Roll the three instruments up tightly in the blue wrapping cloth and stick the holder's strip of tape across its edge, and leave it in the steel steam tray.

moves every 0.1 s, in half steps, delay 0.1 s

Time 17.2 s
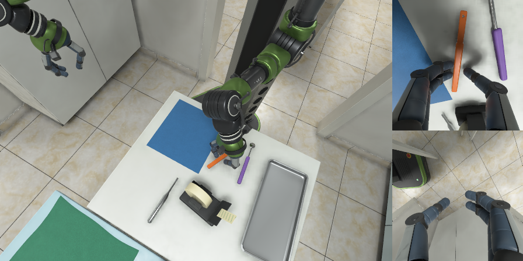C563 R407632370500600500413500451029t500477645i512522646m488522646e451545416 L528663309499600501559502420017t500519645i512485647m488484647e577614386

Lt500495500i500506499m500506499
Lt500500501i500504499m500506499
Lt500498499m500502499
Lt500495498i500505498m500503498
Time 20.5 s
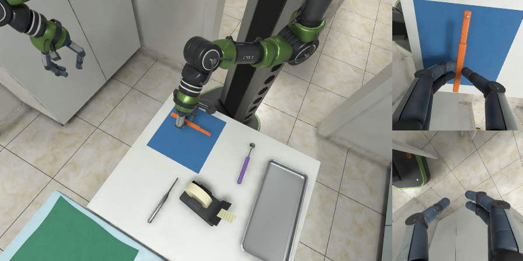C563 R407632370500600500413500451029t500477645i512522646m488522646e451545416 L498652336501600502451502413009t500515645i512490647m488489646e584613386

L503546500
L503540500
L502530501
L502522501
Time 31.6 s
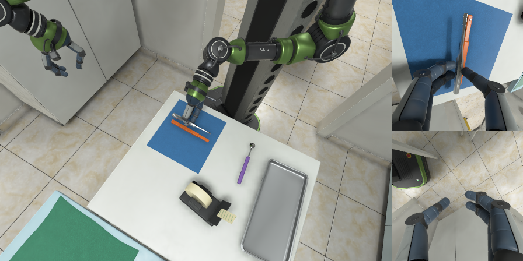C563 R407632370500600500413500451029t500477645i512522646m488522646e451545416 L501659340481592466455460420010t500516645i512489646m488489647e605608385

L502510501
hold
hold
hold
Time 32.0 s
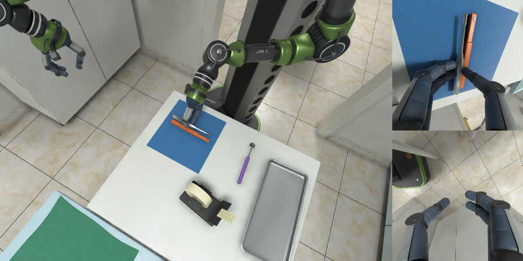C563 R407632370500600500413500451029t500477645i512522646m488522646e451545416 L501662340481592466455460420010t500516645i512489646m488489647e605608385

Lt500495498i500504498m500505498
L502496501t500498499i500501499m500502499
Lt500501500i500499500m500499500
Lt500502500i500498500m500498500
L500498503t500503500i500497500m500497500
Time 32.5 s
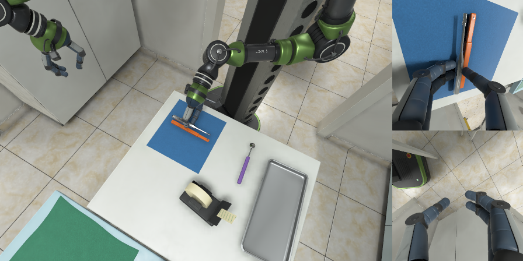C563 R407632370500600500413500451029t500477645i512522646m488522646e451545416 L501662340480592466455460420012t500517645i512488646m488488647e605608385

Lt500504500i500496500m500496500
Lt500503500i500495500m500494500
Lt500501500i500496500
Li500497500
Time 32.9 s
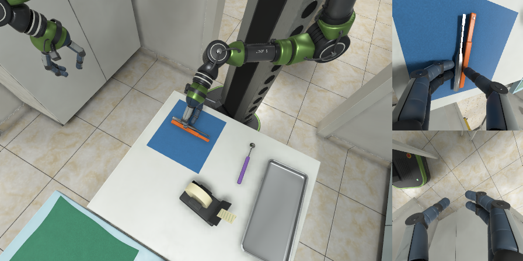C563 R407632370500600500413500451029t500477645i512522646m488522646e451545416 L501662340480592466455460420021t500521645i512483646m488483647e605608385

Lt500499500
L502496501
L502494501
L503486503
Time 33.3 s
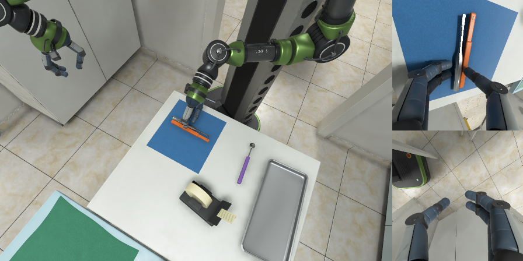C563 R407632370500600500413500451029t500477645i512522646m488522646e451545416 L500661340480592466455460420022t500520645i512481646m488481647e605608385

L506474502500498500500
L514462496501490498500
L527452483504480498500
L545446467508462496500
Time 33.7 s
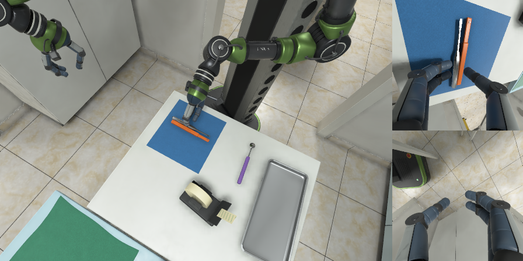C563 R407632370500600500413500451029t500477645i512522646m488522646e451545416 L502656339482592466459461417022t500520645i512481646m488481647e605608385

L564446446514442496500
L578452432521422496500
L590462421525406497500
L598474414527396499500
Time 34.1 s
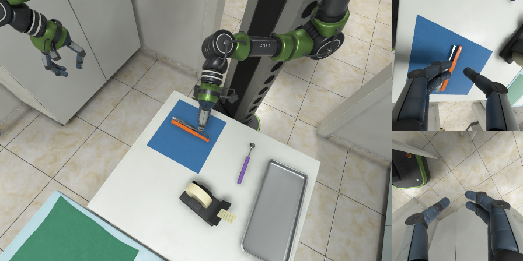C563 R407632370500600500413500451029t500477645i512522646m488522646e451545416 L513648331495595470488470405022t500520645i512481646m488481647e602609389

L600484411526392503500
L601492410525392507500
L603500408524392512500
L599506413523396513500
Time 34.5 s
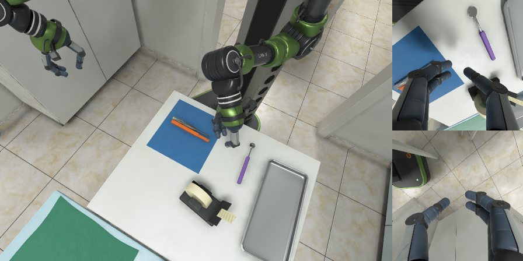C563 R407632370500600500413500451029t500477645i512522646m488522646e451545416 L530646316505599487547486413022t500520645i512481646m488481647e587612391

L591510422519406515500
L574510437514424511500
L555508454508444509500
L535506472505464504500
